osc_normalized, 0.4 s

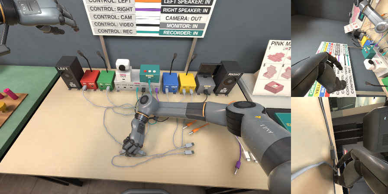R 320 82 18, -32 66 -67, -94 -19 27, 10, tips 15 28 123, 25 67 125, 6 44 75, -13 40 67. L 589 262 408, 75 -4 -66, -19 94 -28, 19, tips 17 -22 123, 26 -71 125, 6 -44 75, -13 -40 67. Base. Head 0 50. Camera 127 -1 600, 64 0 -77, 0 -100 0

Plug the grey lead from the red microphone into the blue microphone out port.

[0.000, 0.000, 0.000, 0.000, 0.000, 0.000, 0.96, 0.000, 0.054, -0.004, -0.008, -0.054, -0.002, 0.000, 0.000, 0.000, 0.000, 0.000, 0.000, 0.000, 0.000, 0.000, 0.000, 0.000, 0.000, 0.62, 0.000, 0.000, 0.000, 0.000, 0.000, 0.000, 0.000, 0.000, 0.000, 0.000, 0.000, 0.000, 0.000, 0.000, 0.000, 0.000, 0.000]
